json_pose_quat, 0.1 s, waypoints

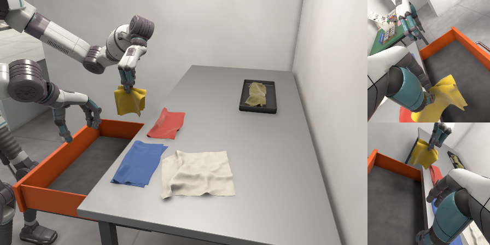R 663 -241 993, 6 12 -99, 34 93 13, 70, tips 21 13 153, 30 103 155, 5 103 154. L 693 92 1019, 0 -1 -100, -1 100 -1, 0, tips 22 -50 152, 24 -70 154, 9 -56 79. Base. Camera 1188 -982 1435, -22 87 -44, 97 24 0
{"right": {"position": [0.663, -0.241, 0.993], "rotation": [0.017, 0.172, 0.983, 0.063], "gripper": 0.070, "thumb": [0.021, 0.013, 0.153], "index": [0.030, 0.103, 0.155], "middle": [0.005, 0.103, 0.154]}, "left": {"position": [0.693, 0.092, 1.019], "rotation": [0.002, -0.005, 1.000, -0.003], "gripper": 0.000, "thumb": [0.022, -0.050, 0.152], "index": [0.024, -0.070, 0.154], "middle": [0.009, -0.056, 0.079]}, "base": [0.000, 0.000, 0.000]}

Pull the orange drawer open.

{"right": {"position": [0.667, -0.246, 0.993], "rotation": [0.009, 0.127, 0.991, 0.045], "thumb": [0.021, 0.014, 0.153]}, "left": {"position": [0.692, 0.092, 1.018], "rotation": [0.001, -0.004, 1.000, -0.002], "thumb": [0.023, -0.068, 0.145], "index": [0.028, -0.052, 0.146]}, "base": [0.001, 0.000, 0.000]}
